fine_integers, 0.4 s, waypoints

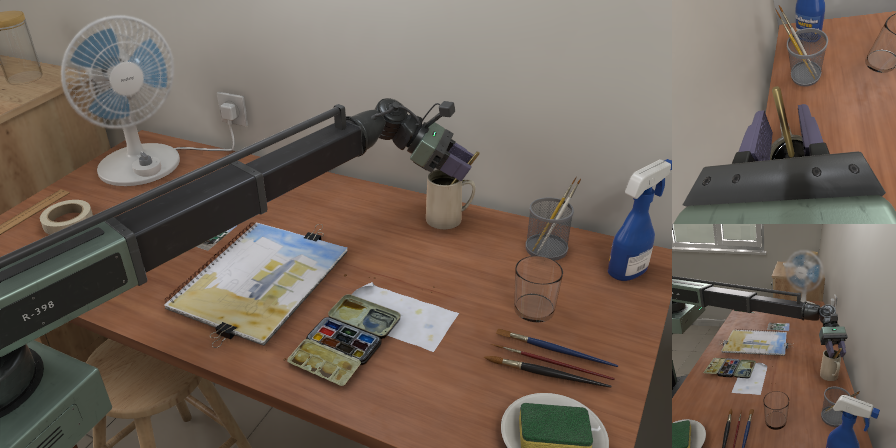R 893 -420 139, 15 -86 -49, -99 -17 1, 35. Camera -287 -833 839, 71 44 -56, 49 -87 -6
89271,-42024,13851,17299,-14476,10097,3497

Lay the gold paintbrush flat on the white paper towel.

89282,-42016,13838,17292,-14485,10106,2887
